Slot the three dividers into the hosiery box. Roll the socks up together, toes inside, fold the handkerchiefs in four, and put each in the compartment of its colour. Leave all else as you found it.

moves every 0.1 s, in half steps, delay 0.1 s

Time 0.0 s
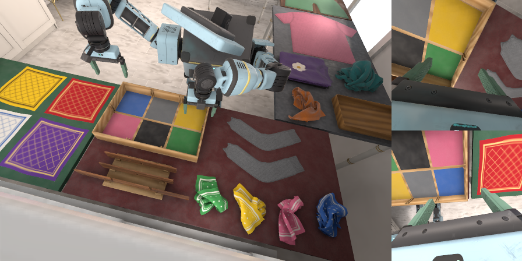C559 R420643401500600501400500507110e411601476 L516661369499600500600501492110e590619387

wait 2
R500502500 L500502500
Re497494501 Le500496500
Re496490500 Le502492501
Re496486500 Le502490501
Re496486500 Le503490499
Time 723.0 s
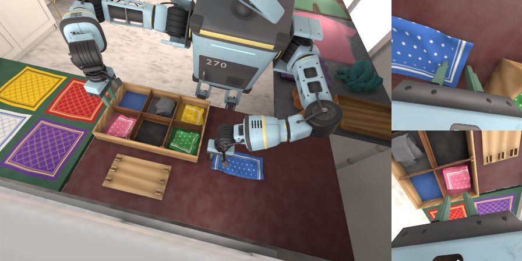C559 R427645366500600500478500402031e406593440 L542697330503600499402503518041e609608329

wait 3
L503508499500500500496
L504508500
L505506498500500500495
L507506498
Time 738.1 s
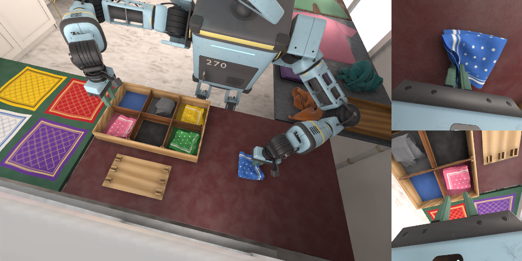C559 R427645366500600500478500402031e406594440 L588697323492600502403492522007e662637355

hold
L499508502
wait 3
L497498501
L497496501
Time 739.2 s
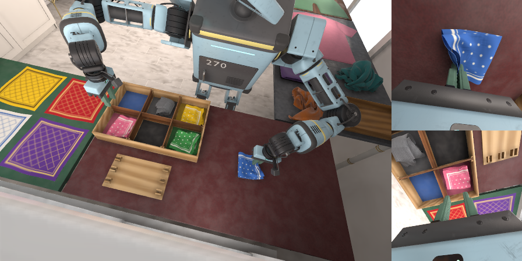C559 R427645366500600500478500402031e406594440 L587693324491600502403491522003e662636355

L497482501
L497488501
L498494499
L500498500
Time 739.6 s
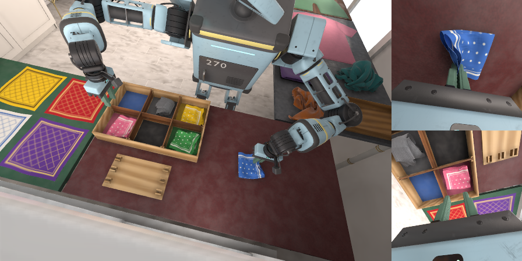C559 R427645366500600500478500402031e406594440 L586690324491600502403491522003e662635354

hold
hold
L496492500
L489480502
L481468504
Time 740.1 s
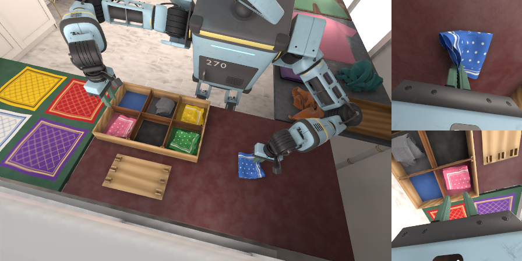C559 R427645366500600500478500402031e406594440 L586689324491600502403491522003e662634354

L479462505
L476456506
L476456506
L477456508
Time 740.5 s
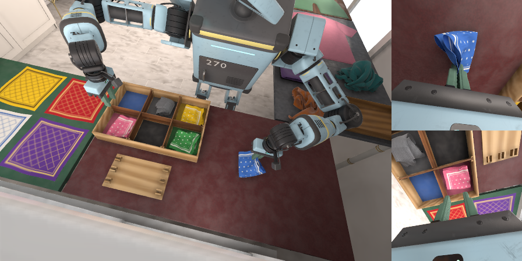C559 R427645366500600500478500402031e406594440 L581680325491600502403491522003e659633351

L479458509
L479456511
L480456512
L482456513
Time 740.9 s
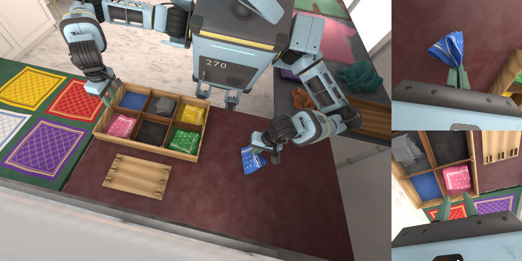C559 R427645366500600500478500402031e406594440 L576670328491600502403491522003e655631347

L480458514
L476458517
L474462518
L471466521502496501500e476474478
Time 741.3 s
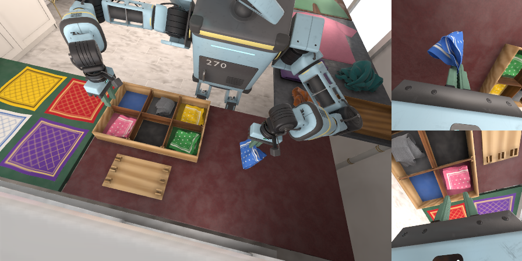C559 R427646366500600500478500402031e406594440 L572661331492600502403491522003e650628343

L467472524502494501500e476466478
L464478527500492500500e469476480
L463482529500492500500e467478481
L463486529502494501500e467474481
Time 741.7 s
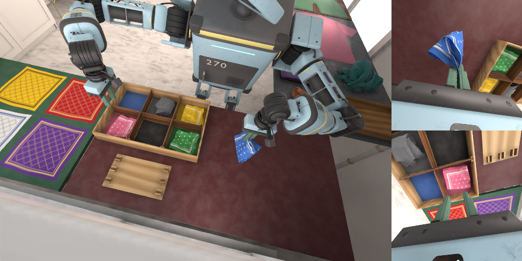C559 R427645366500600500478500402031e406594440 L565655336492600502402491517003e644623338

L461484528502494501500e464478482
L461486528500492500500
L463486529500492500500
L472488523e468488488
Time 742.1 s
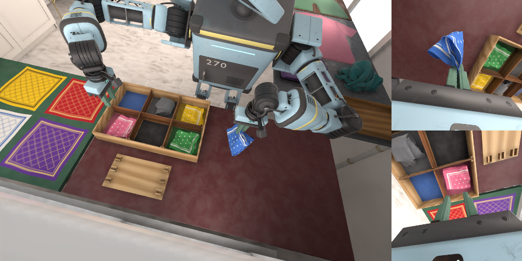C559 R427645366500600500478500402031e406594440 L557652342492600501401492512003e636619334

L478490517500498500500e478482490
L488496508499498502500
hold
hold
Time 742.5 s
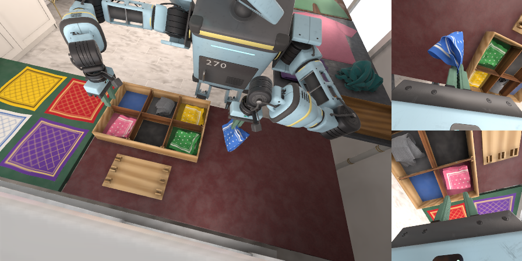C559 R427646366500600500478500402031e406594440 L553651346491600501401491510003e631616332

hold
hold
hold
B500496498
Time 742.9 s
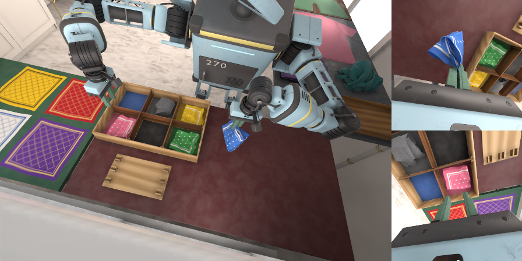C559 R427646366500600500478500402031e406594440 L553651346491600501401491510003e631616332

B500492496
B501487493
B501482491
B501478489
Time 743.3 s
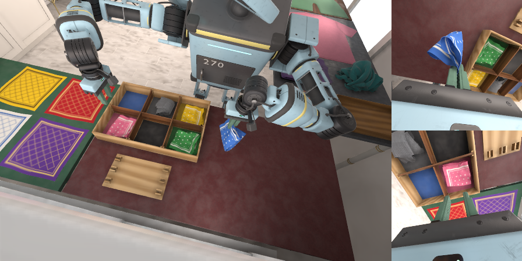C559 R422645369500600500477500403031e403594442 L548651346491600501401491511003e627616332

B501474487
B501471485
B501468483
B501466482
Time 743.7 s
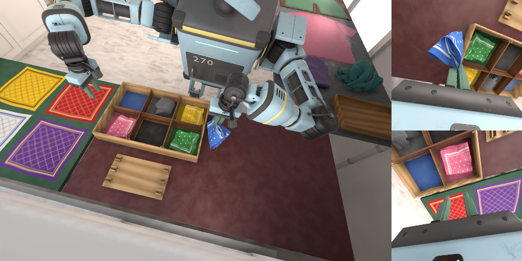C559 R407645377500600500473500404031e392594451 L532651349491600502402491515003e612616332

B501465482
B501464481
B501463481
B502463481
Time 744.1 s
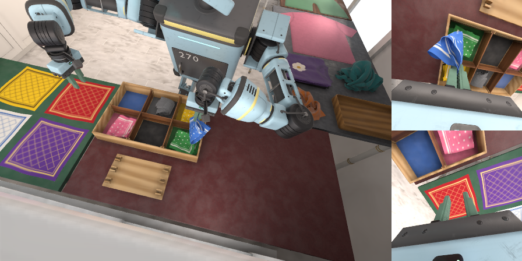C559 R389646388500600500467500405031e378594463 L511651353491600502403491521003e591616332

B502464482
B501466482
B501468483
B501470485
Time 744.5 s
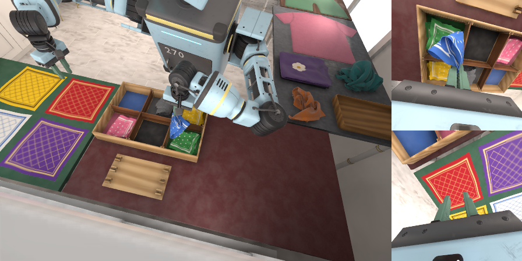C559 R370646401500600500462500407031e364594476 L491651359491600503404491526003e569616333

B501474487
B501478488
B501482490
B500486493
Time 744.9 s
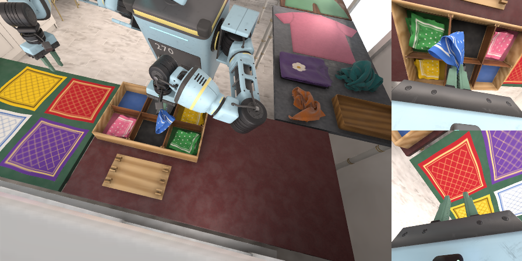C559 R358646410500600500458500409031e354594486 L477651364492600503405491530003e553616335

B500491496
hold
L503500499
hold
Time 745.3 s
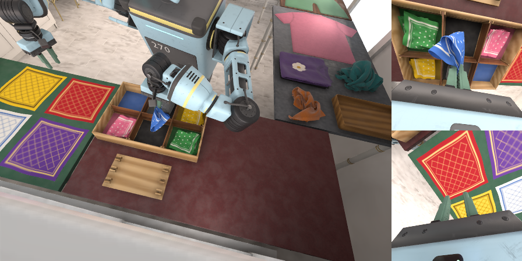C559 R355646413500600500457500409031e351594490 L473651365492600503405491531003e547616335

hold
hold
hold
hold
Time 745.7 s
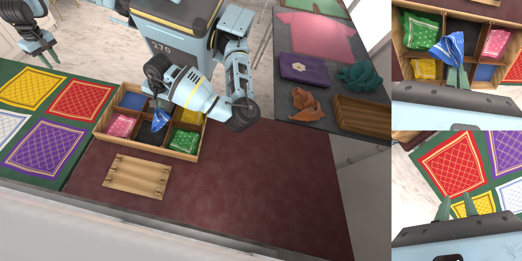C559 R355646413500600500458500409031e351594490 L474651365491600503405491531003e547616335

hold
hold
L490500509
L477502521
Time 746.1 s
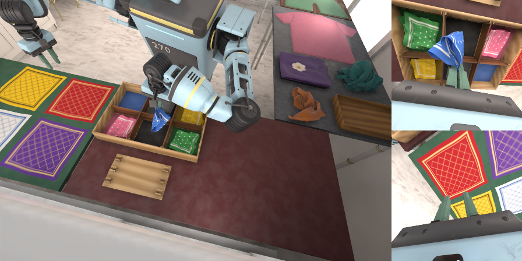C559 R355646413500600500458500409031e351594490 L473651365491600503405491531003e547616335

L464502531500498500500
L457502539501496503500
L453504544
L452504546501498503500
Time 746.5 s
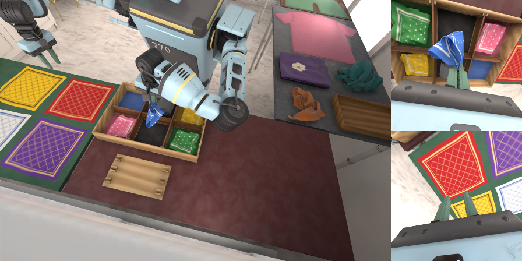C559 R355646413500600500457500409031e351594490 L465651373491600503405490529003e538617336

L452504546499498502500
L453504544499496502500
L454504542
L453504544501498503500
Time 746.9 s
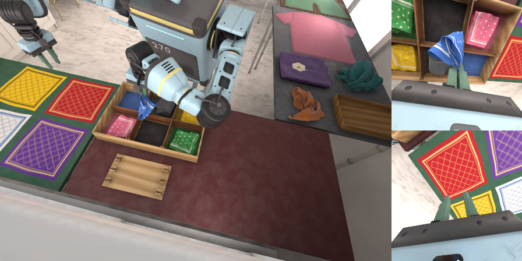C559 R355646413500600500458500409031e351594490 L455652382490599503404489527003e524618338

L453502544501498503500
L453502544501496503500
L453504544
L456504543
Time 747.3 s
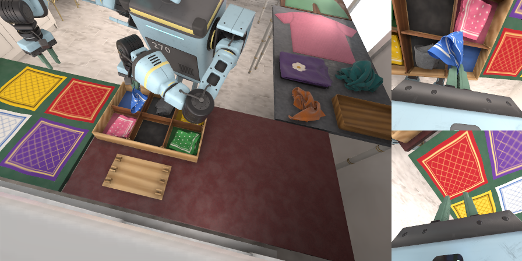C559 R355646413500600500458500409031e351594490 L443653393488599503404488525003e508618345

L456504543501498503500
L453502544501496503500
L453502544499496502500
L454504542
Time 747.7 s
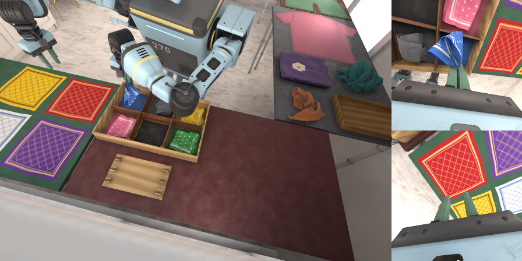C559 R355646413500600500458500409031e351594490 L435654402487599503404487523003e499618350

L464504533501498503500
L474502524
L487500512
hold
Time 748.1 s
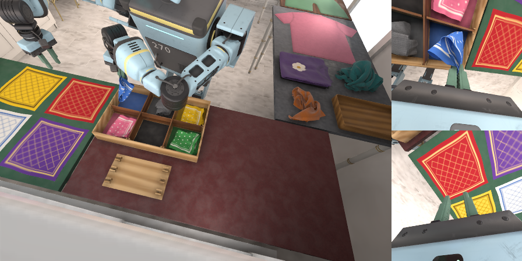C559 R355646413500600500458500409031e351594490 L427654408486599503403486522003e491618356

hold
hold
hold
hold
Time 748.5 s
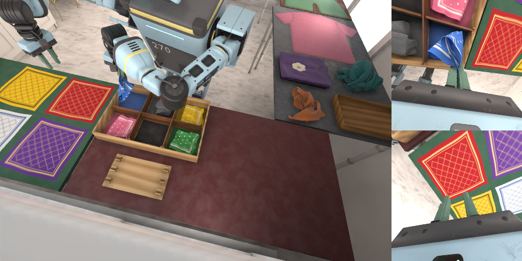C559 R355646413500600500458500409031e351594490 L427654408486599503403486522003e491617356

hold
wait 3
L499508502500502500500
L499516502499506502500
L499526504499508504500
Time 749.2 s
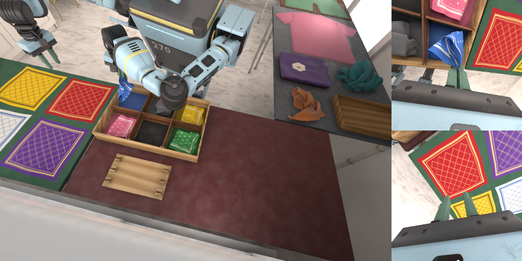C559 R355646413500600500458500409031e351594490 L427655408486599503404486523003e491618356

L499532504499510504500
L499536504499512504500
L497536503499512504500
L499536504499510504500
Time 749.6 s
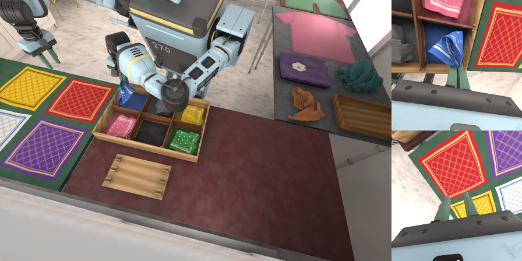C559 R355646413500600500458500409031e351594490 L427663409484599504406483531003e492621356

L499536502499506504500
L499534502500502504500
L500536500
L503534499500500504500
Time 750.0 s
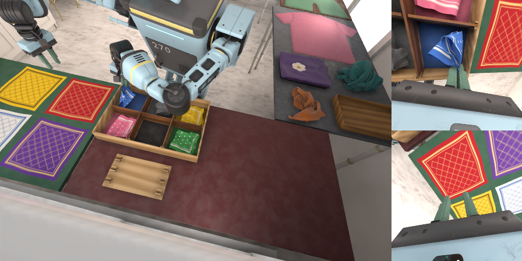C559 R355646413500600500458500409031e351594490 L427670410481598504408481534003e493625356

L509534499502500505500
L514530497502498505500
L519528496502496505500e524514488
L523528496502496505500
